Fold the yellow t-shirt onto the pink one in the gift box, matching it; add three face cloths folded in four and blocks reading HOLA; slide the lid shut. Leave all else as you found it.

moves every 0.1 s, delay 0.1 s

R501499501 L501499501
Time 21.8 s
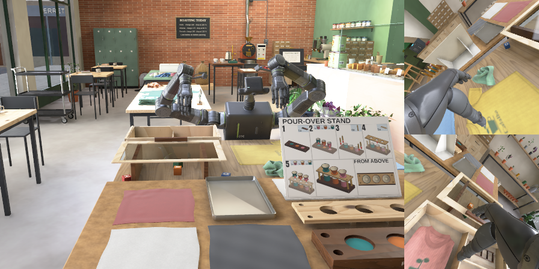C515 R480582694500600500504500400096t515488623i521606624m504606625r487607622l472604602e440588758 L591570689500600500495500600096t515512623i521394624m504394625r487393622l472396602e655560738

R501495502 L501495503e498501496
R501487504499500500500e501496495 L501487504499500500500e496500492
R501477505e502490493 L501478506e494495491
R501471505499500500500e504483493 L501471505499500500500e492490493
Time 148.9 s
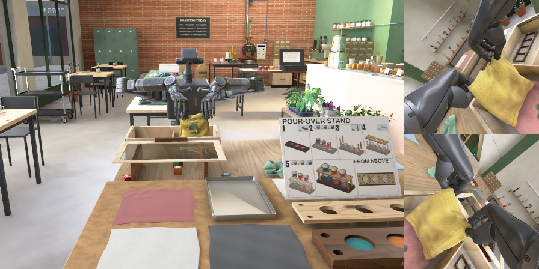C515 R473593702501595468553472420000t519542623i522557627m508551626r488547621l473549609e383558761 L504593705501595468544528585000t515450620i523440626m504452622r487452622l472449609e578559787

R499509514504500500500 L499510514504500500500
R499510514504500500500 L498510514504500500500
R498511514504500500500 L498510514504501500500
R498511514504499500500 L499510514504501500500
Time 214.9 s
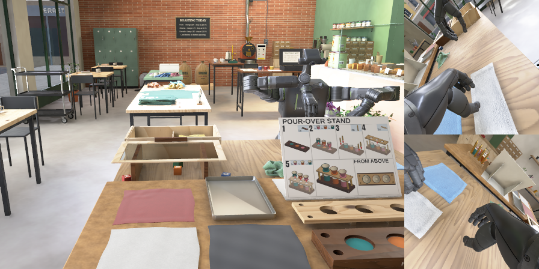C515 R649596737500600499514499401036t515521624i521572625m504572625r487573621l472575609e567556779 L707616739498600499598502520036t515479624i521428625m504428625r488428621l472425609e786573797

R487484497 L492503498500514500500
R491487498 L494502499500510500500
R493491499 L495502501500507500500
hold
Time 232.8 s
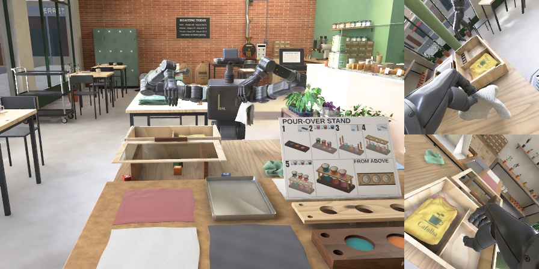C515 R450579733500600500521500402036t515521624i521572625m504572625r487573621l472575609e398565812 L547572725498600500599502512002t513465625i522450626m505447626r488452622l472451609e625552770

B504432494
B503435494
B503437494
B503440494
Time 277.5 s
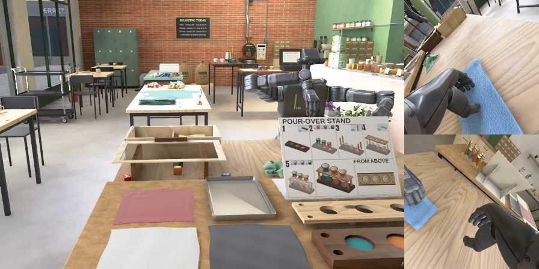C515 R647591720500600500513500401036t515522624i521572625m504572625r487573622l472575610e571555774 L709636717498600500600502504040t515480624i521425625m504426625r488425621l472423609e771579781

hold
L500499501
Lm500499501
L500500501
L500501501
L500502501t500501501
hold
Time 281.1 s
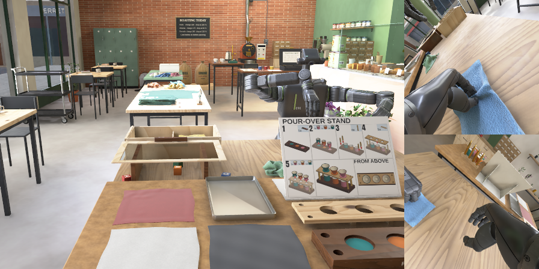C515 R647591720500600500513500401036t515522624i521572625m504572625r487573622l472575610e571556774 L709637717497600499600503505004t514467625i521449626m502448625r488452622l472451610e771579781

hold
Lt507455475i497526486
Lt507454475i497526486m504513493
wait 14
R499499501 L501499502
R498498501500499500500 L501493502
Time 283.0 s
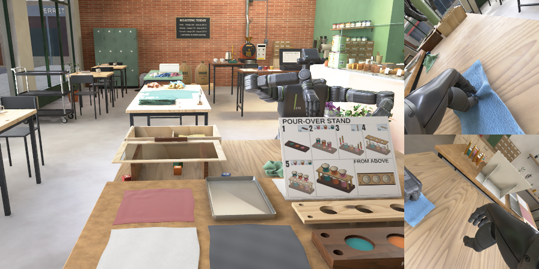C515 R647591720500600500513500401036t515522624i521572625m504572625r487573622l472575610e571556774 L709637717498600499600503505003t514467625i521450626m501450625r488453622l472451610e771579781

R495497502 L501485501
R494497503 L500477501
R491497504500499500500 L499472502501501500500m504513493
R490496504 L499470502
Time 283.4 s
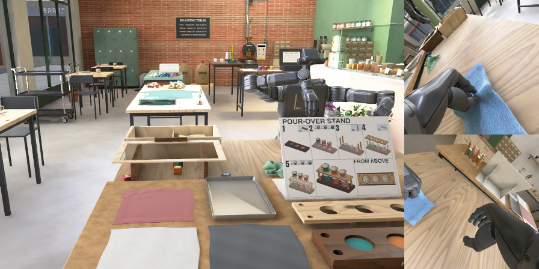C515 R646591721500600500513500401036t515522624i521572625m504572625r487573622l472575610e569556776 L709631717498600500600502505003t515467625i521449626m502450625r488453622l472451610e772576782

R489496503500499500500 L499470501t507454475e497487499
R489496504500498500500 L499470501e498485501
R488496504 L499470502500499500500m504513493e499484502
R486494505500498500500 L498469503
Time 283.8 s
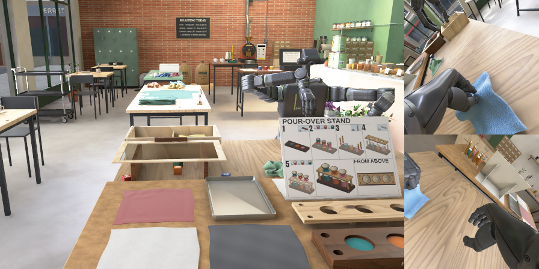C515 R641590722500600500516500401036t515522624i521572625m504572625r487573622l472575610e565556778 L709620717498600500600502504003t515467625i521449626m501450625r488453622l472451610e771571782

R485494505500498500500 L498470504500499500500
R484494506500498500500 L497470504500499500500
R483494506500498500500 L496471505500498500500
R482494506500498500500 L495471505
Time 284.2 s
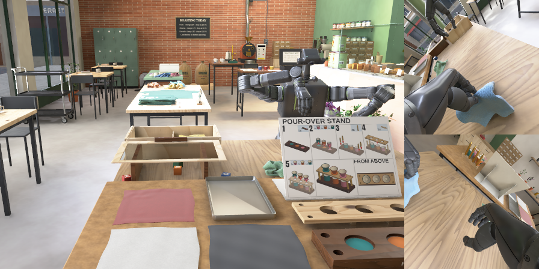C515 R635588724500600500518500402036t515522624i521572625m504572625r487573622l472575610e560557781 L708607718497600500600502506003t515467625i521449626m502450626r488453622l472451610e771566783

R481494505500498500500 L495472505500498500500
R481494506500498500500 L494474505e496485501
R480494506500498500500 L492476506500498500500
R478493506 L490476507500498500500
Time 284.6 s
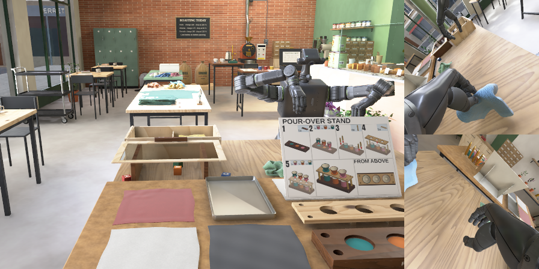C515 R627585725500600500521500402036t515522624i521572625m504572625r487573622l472575610e554558786 L705596720497600500600502508003t515467625i521449626m502450626r488453622l472451610e770560784

R477494506500498500500 L488477507500498500500
R476494506500498500500 L487476507500498500500
R475494506500498500500 L484477508500497500500
R474493506500498500500 L483478509500497500500
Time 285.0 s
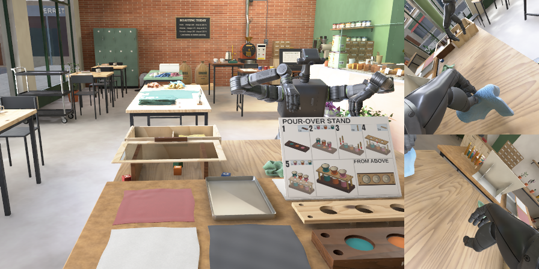C515 R617583727500600500524500403036t515522624i521572625m504572625r487573622l472575610e548560792 L700588722498600500599502511003t514467625i521449626m501450626r488453622l472451610e769556784

R473493507 L481479510500497500500
R472493506500498500500 L479479511500497500500e491485500
R471493506 L477480511500497501500e491486500
R470493506500498500500 L477481511500497501500e490487499
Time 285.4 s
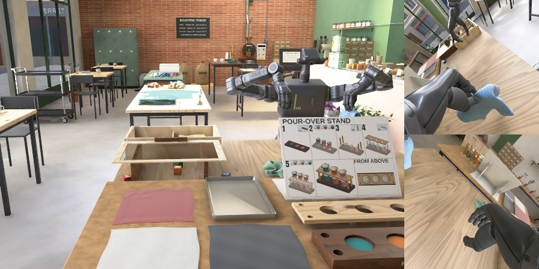C515 R606581729501600500526500403036t515522624i521572625m504572625r487573622l472575610e542563798 L692580726498600500599502516003t514467625i521449626m501450626r488453622l472451610e766551784

R472494506500498501500 L478483510500497500500e490489499
R476494505 L481485509e490488500
R481495505500499500500 L485489508499498500500
R487496504 L489493506
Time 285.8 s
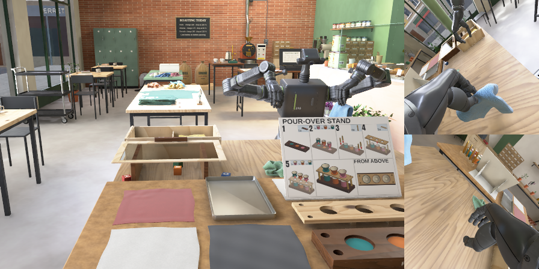C515 R597579731500600500528500404036t515522624i521572625m504572625r487573622l472575610e539565804 L684575729498600500598502518003t514467625i521449626m501450626r488453622l472451610e762546784

R494497502 L495495504
L499497502
R501499501
hold
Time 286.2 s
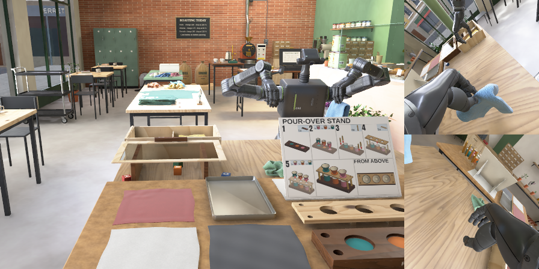C515 R594579731501600500528500404036t515522624i521572625m504572625r487573622l472575610e538565805 L682573730498600500598502519003t514467625i521449626m501450626r488453622l472451610e761546784

L501499501500499500500
hold
hold
hold
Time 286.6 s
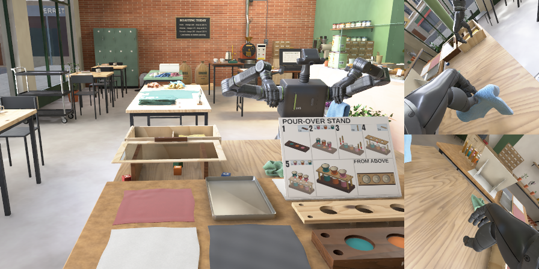C515 R594579731501600500528500404036t515522624i521572625m504572625r487573622l472575610e538565805 L682573730498600500598502520003t514467625i521449626m501450626r488453622l472451610e761546784

hold
R501498501
R502498501 L503499501
hold
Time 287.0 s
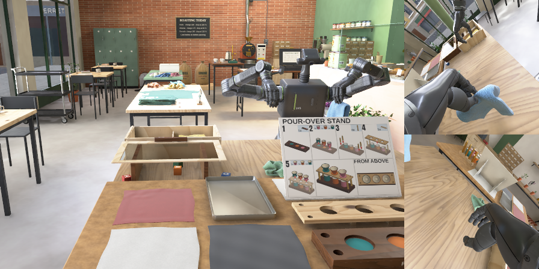C515 R594579731501600500528500404036t515522624i521572625m504572625r487573622l472575610e538565805 L682573730498600500598502520003t514467625i521449626m501450626r488453622l472451610e761546784

R502498501
hold
hold
hold
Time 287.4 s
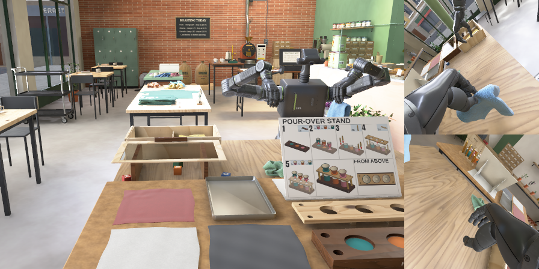C515 R595579731501600500528500404036t515522624i521572625m504572625r487573622l472575610e538565805 L683573730498600500598502520003t514467625i521449626m501450626r488453622l472451610e762546784

hold
hold
hold
hold
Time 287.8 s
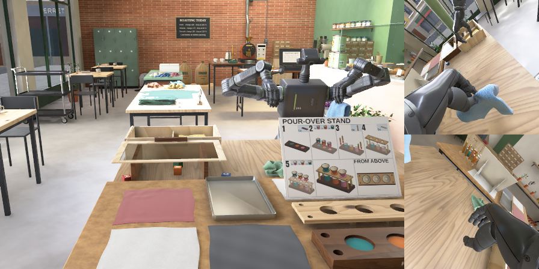C515 R595579731501600500528500404036t515522624i521572625m504572625r487573622l472575610e538565805 L683573730498600500598502520003t514467625i521449626m502450626r488453622l472451610e762546784

hold
hold
hold
hold
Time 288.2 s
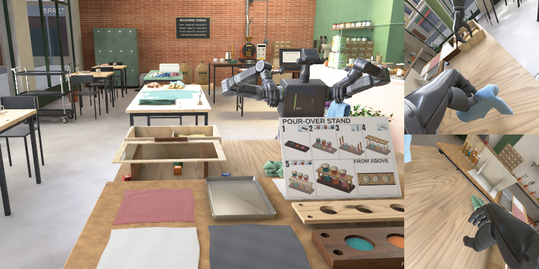C515 R595579731501600500528500404036t515522624i521572625m504572625r487573622l472575610e538565805 L683573730498600500598502520003t514467625i521449626m502450626r488453622l472451610e762546784

hold
hold
hold
hold
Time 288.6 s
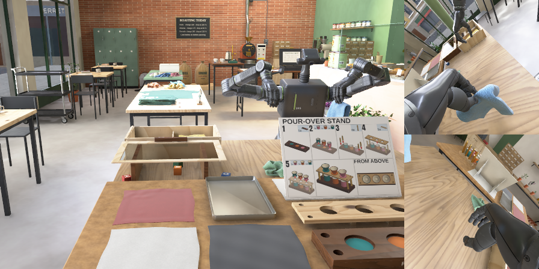C515 R595579731501600500528500404036t515522624i521572625m504572625r487573622l472575610e538565805 L683573730498600500598502520003t514467625i521449626m502450626r488453622l472451610e762546784

B500499500
B500496500
B500491499
B501485498
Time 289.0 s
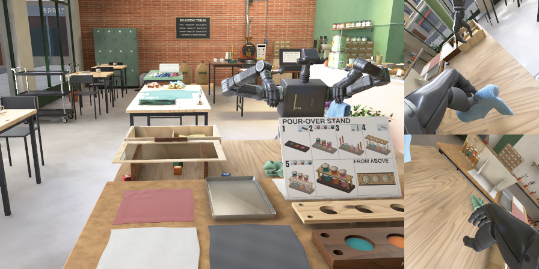C515 R594579731500600500528500404036t515522624i521572625m504572625r487573622l472575610e537565805 L682574730497600500598503520003t514467625i521449626m502450626r488453622l472451610e760546784

B501480498
B501476498
B501471497
B501467496
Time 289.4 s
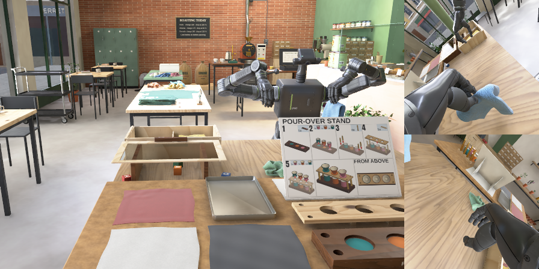C515 R583579731500600500528500404036t515522624i521572625m504572625r487573622l472575610e527565805 L671574729497600500598503519003t514467625i521449626m502450626r488453622l472451610e750546782

B502462496
B502458496
B502454496
B502451495
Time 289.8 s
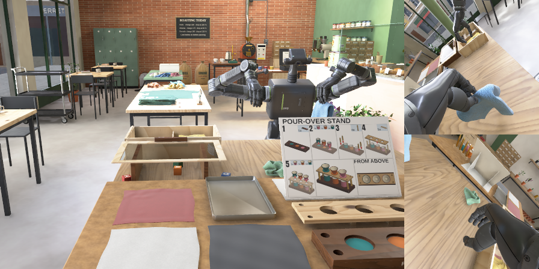C515 R567579731500600500527500404036t515522624i521572625m504572625r487573622l472575610e509565805 L655574728497600500598503518003t514467625i521449626m502450626r488453622l472451610e732546780

B502446494
B502443494
B502441494
B502438494
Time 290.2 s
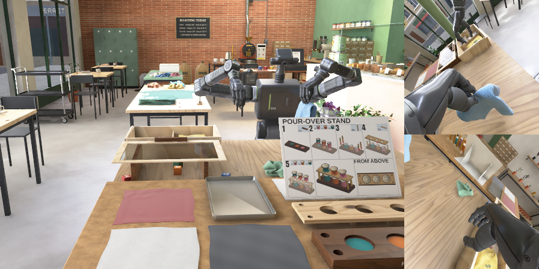C515 R539579731501600500525500403036t515522624i521572625m504572625r487573622l472575610e485565806 L627573726498600500599502516003t514467625i521449626m502450626r488453622l472451610e708546777

B502435493
B503433493
B503431493
B503429493
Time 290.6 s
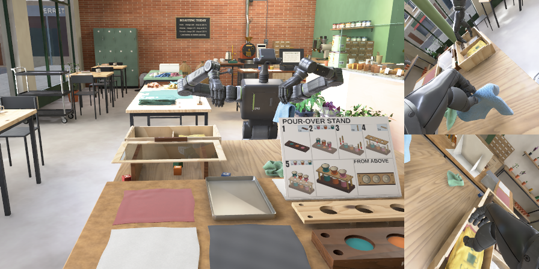C515 R513579731501600500523500403036t515522624i521572625m504572625r487573622l472575610e457565808 L601573725498600500599502515003t514467625i521449626m502450626r488453622l472451610e679546774

B502427493
B502427492
B502427492
B503427492
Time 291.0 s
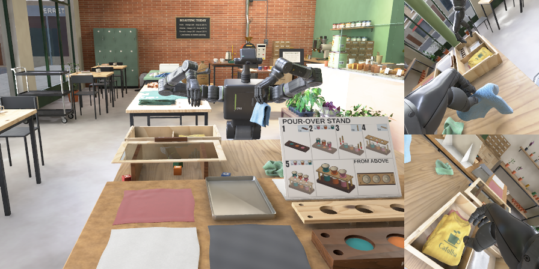C515 R476579733501600500521500402036t515522624i521572625m504572625r487573622l472575610e426565811 L564573724498600500599502512003t514467625i521449626m502450626r488453622l472451610e647546772

B503427493
B503428493
B503429493
B503430493
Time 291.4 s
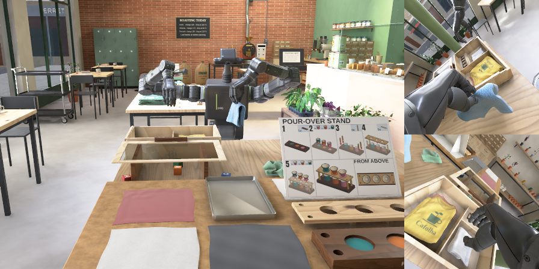C515 R444579734501600500519500402036t515522624i521572625m504572625r487573622l472575610e395565813 L531574724498600500599502510003t514467625i521449626m502450626r488453622l472451610e615546770

B502431493
B502432493
B502435493
B503438493
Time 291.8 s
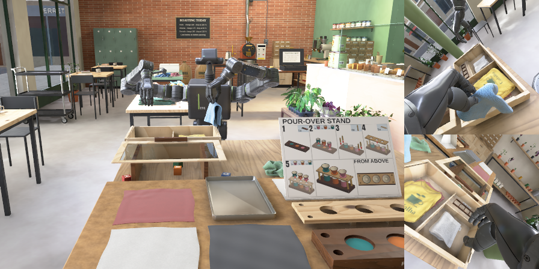C515 R413579737501600500517500401036t515522624i521572625m504572625r487573622l472575610e366565817 L501573725498600500600502508003t514467625i521449626m502450626r488453622l472451610e586546770

B502441494
B502444495
B502447495
B502451495
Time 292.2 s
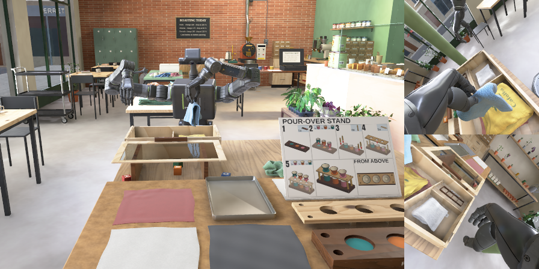C515 R388579739501600500515500401036t515522624i521572625m504572625r487573622l472575610e342565820 L475573726498600500600502507003t515467625i521449626m502450626r488453622l472451610e561546769

B502455495
B502459496
B501463496
B501467496
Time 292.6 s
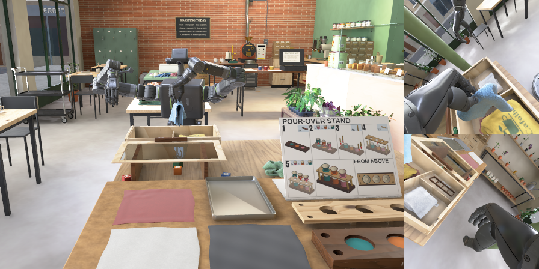C515 R369579741501600500514500401036t515522624i521572625m504572625r487573622l472575610e324565823 L456574727498600500600502505002t515467625i521449626m502450626r488453622l472451610e542546769

B501472497
B501476498
B501481498
B501486498
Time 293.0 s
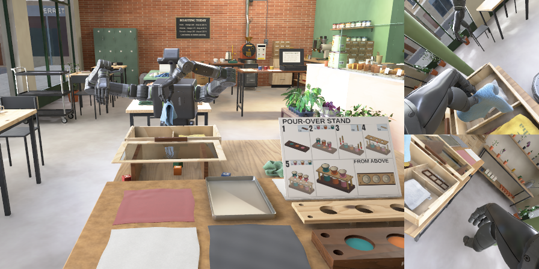C515 R358579743501600500513500401036t515522624i521572625m504572625r487573622l472575610e314565824 L445573728498600500600502505002t515467625i521449626m502450626r488453622l472451610e531546769

B500491499
hold
hold
hold
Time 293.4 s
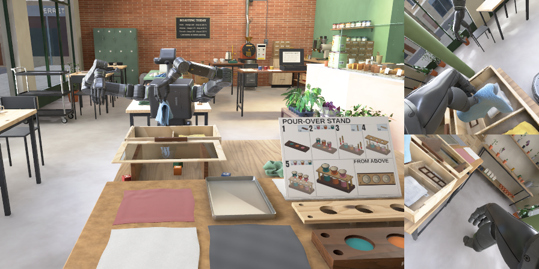C515 R355579743501600500513500401036t515522624i521572625m504572625r487573622l472575610e311565825 L442574728498600500600502504002t515467625i521449626m502450626r488453622l472451610e529546769

hold
hold
hold
hold
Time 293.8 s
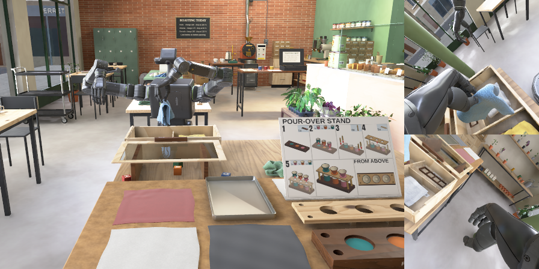C515 R355579743501600500513500401036t515522624i521572625m504572625r487573622l472575610e311565825 L442574728498600500600502504002t515467625i521449626m502450626r488453622l472451610e529546769

hold
hold
hold
hold
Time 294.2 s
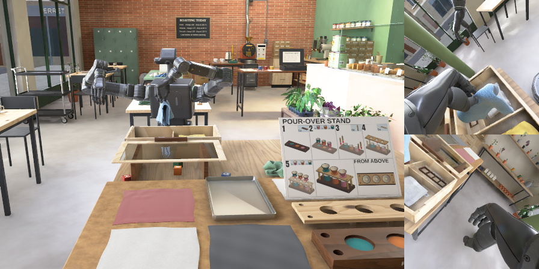C515 R356579743501600500513500401036t515522624i521572625m504572625r487573622l472575610e311565825 L442573728498600500600502504002t515467625i521449626m502450626r488453622l472451610e529546769

hold
hold
hold
hold
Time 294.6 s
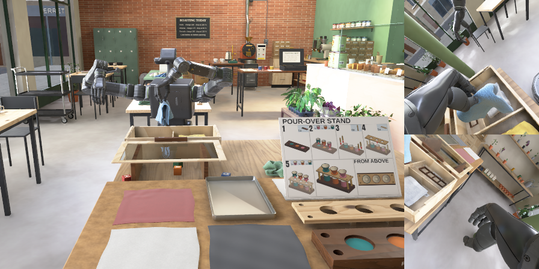C515 R355579743501600500513500401036t515522624i521572625m504572625r487573622l472575610e311565825 L442573728498600500600502504002t515467625i521449626m502450626r488453622l472451610e529546769

hold
hold
hold
hold
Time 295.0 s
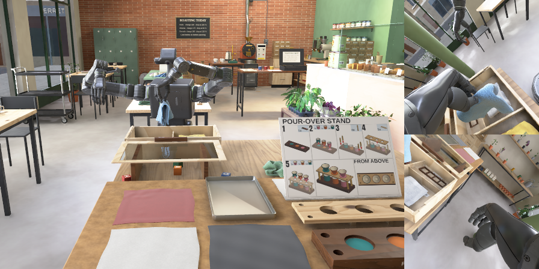C515 R355579743501600500513500401036t515522624i521572625m504572625r487573622l472575610e311565825 L442573728498600500600502504002t515467625i521449626m502450626r488453622l472451610e529546769

hold
hold
hold
hold
